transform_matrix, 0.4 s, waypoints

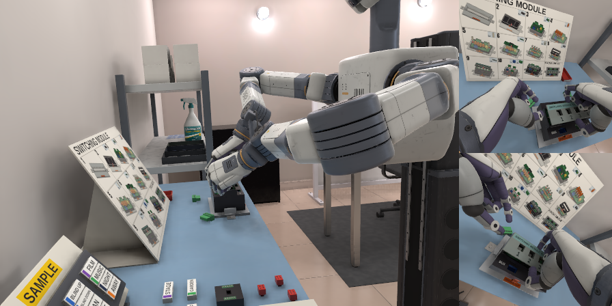R 467 -146 84, 0 0 -100, 100 0 0, 26, tips 16 19 107, 16 75 107, 7 45 62, -10 42 56, -22 42 51. L 486 -43 106, -1 -75 -67, -99 -7 9, 11, tips 14 -29 125, 15 -65 125, 7 -44 74, -10 -41 66, -21 -40 59. Base. Camera 560 860 351, -11 -98 -18, -99 12 -6
right matrix: 0.001 1.000 -0.002 0.467 1.000 -0.001 0.002 -0.146 0.002 -0.002 -1.000 0.084; gripper: 0.026; thumb: 0.016 0.019 0.107; index: 0.016 0.075 0.107; middle: 0.007 0.045 0.062; ring: -0.010 0.042 0.056; little: -0.022 0.042 0.051
left matrix: 0.118 -0.993 -0.007 0.486 -0.662 -0.073 -0.746 -0.043 0.741 0.093 -0.666 0.106; gripper: 0.011; thumb: 0.014 -0.029 0.125; index: 0.015 -0.065 0.125; middle: 0.007 -0.044 0.074; ring: -0.010 -0.041 0.066; little: -0.021 -0.040 0.059
base: 0.000 0.000 0.000

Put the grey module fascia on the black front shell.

right matrix: 0.001 0.999 -0.035 0.466 1.000 -0.001 -0.006 -0.147 -0.006 -0.035 -0.999 0.080; gripper: 0.010; thumb: 0.017 0.026 0.105; index: 0.017 0.069 0.106; ring: -0.010 0.041 0.057; little: -0.022 0.042 0.050
left matrix: 0.118 -0.993 -0.008 0.486 -0.662 -0.073 -0.746 -0.044 0.740 0.093 -0.666 0.106; gripper: 0.010; thumb: 0.015 -0.029 0.125
